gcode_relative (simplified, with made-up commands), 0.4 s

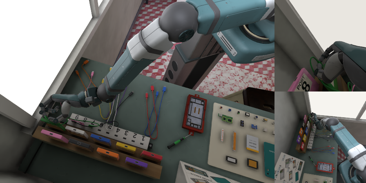R 56 -788 982, 55 -81 -20, -81 -57 9, 1, tips 17 34 107, 18 56 109, 6 45 63. Base. Camera 331 -595 1599, -39 22 -89, 36 93 7

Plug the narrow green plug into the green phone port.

G91 G1 X-0.3 Y16.1 Z6.2 A0.1 B-0.2 C0.0 S0.4
